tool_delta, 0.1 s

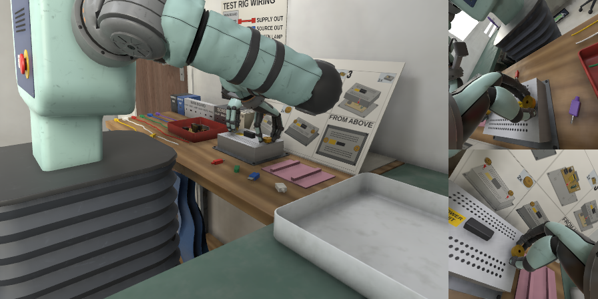R 117 262 883, 0 100 -1, 92 0 39, 23, tips 15 21 105, 20 57 106, 6 56 106. L 29 262 1004, 0 100 1, 37 0 93, 23, tips 12 -21 105, 20 -57 106, 5 -56 105. Base. Camera 1144, 0 32 95, 100 1 0

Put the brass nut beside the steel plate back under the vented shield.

R500500499499501445511t500495500i500504499m500507499 L501500500500500445509t500504500i500496500m500496500 B500500500
